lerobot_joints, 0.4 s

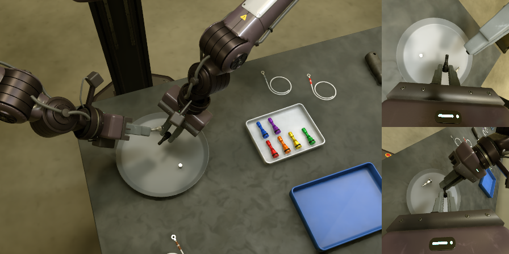R joints 104 51 -125 113 -22 21 -165, 444 -43 117, 0 73 -68, 63 54 57, 9. L joints 97 35 -116 108 -42 7 -71, 443 18 62, 0 -44 -90, -81 -53 26, 15. Torso joints 725. Base. Camera 837 -70 824, -45 17 -88, 32 95 1
{"right_j1.pos": 103.7, "right_j2.pos": 51.2, "right_j3.pos": -125.2, "right_j4.pos": 113.0, "right_j5.pos": -22.3, "right_j6.pos": 21.3, "right_j7.pos": -164.8, "right_grip.pos": 8, "left_j1.pos": 97.5, "left_j2.pos": 35.1, "left_j3.pos": -116.4, "left_j4.pos": 107.8, "left_j5.pos": -41.9, "left_j6.pos": 7.1, "left_j7.pos": -71.1, "left_grip.pos": 13, "t1.pos": 725.0, "forward.pos": 0.0, "left.pos": 0.0, "turn_left.pos": 0.0}

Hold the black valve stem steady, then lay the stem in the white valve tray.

{"right_j1.pos": 101.3, "right_j2.pos": 44.3, "right_j3.pos": -122.0, "right_j4.pos": 112.0, "right_j5.pos": -20.6, "right_j6.pos": 16.7, "right_j7.pos": -161.3, "right_grip.pos": 0, "left_j1.pos": 95.5, "left_j2.pos": 51.9, "left_j3.pos": -125.0, "left_j4.pos": 108.3, "left_j5.pos": -19.9, "left_j6.pos": 21.3, "left_j7.pos": -117.2, "left_grip.pos": 0, "t1.pos": 723.9, "forward.pos": 0.1, "left.pos": -0.1, "turn_left.pos": 0.0}
